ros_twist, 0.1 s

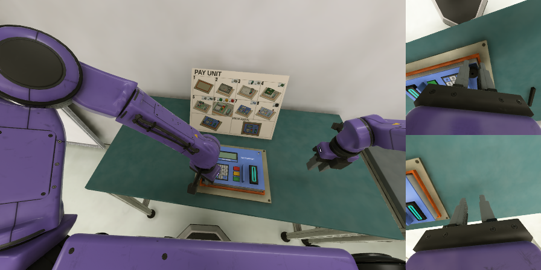R 379 -400 116, 0 0 -100, -10 -100 0, 30. L 333 6 65, 0 0 -100, 54 84 0, 22. Base. Camera 123 3 634, 59 3 -81, 5 -100 0

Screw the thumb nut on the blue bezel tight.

right_twist: {linear: {x: 0.000, y: 0.000, z: 0.000}, angular: {x: 0.00, y: 0.00, z: 0.00}}
right_gripper: {position: 0.030}
left_twist: {linear: {x: 0.020, y: 0.013, z: 0.000}, angular: {x: 0.00, y: 0.01, z: -2.20}}
left_gripper: {position: 0.000}
cmd_vel: {linear: {x: 0.000, y: 0.000}, angular: {z: 0.00}}
